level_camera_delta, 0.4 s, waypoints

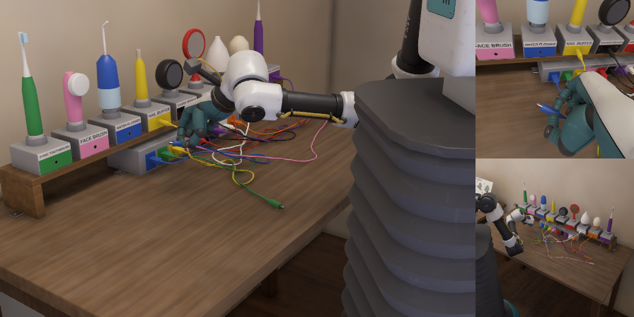R -119 430 1120, -42 89 -18, -39 0 92, 0, tips 19 36 106, 19 55 108, 7 45 63, -10 43 56, -22 42 51. Base. Camera 533, 0 38 93, 100 1 0

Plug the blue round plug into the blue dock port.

R476492514500555500500t502519488i504482487m500499501r500500500l501499501 B500500500
